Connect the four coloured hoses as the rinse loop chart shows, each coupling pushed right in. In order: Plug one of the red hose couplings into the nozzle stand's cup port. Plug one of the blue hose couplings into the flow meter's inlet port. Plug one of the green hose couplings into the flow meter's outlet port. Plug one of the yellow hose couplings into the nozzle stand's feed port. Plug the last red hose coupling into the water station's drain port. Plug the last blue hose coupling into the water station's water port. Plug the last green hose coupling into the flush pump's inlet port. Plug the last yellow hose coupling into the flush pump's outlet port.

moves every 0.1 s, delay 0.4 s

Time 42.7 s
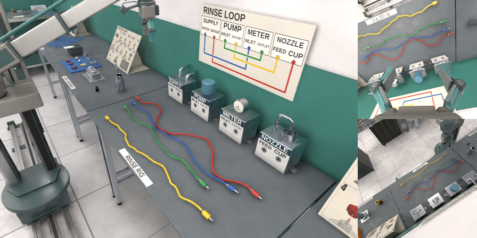C534 R468568503502600503465497594096e444522503

hold
B502500500
B506500501
B512500503
B519500505
B526500506
B532500507
B537500508
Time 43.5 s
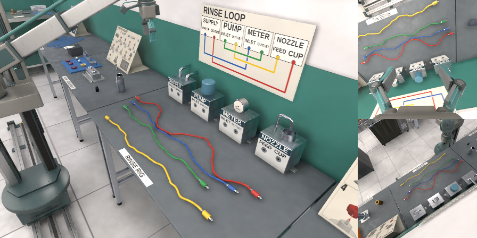C534 R469568502502600503465497593096e445522503

B542500510
B548499511
B553498512
B557498513
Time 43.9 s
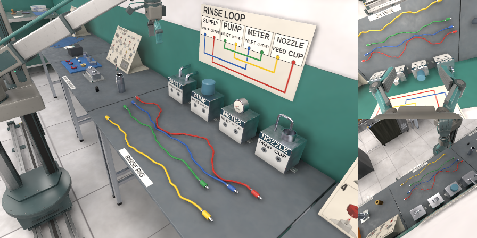C534 R476568497502600503463498593096e451522498

B561498514
B564497515
B567496516
B570495516
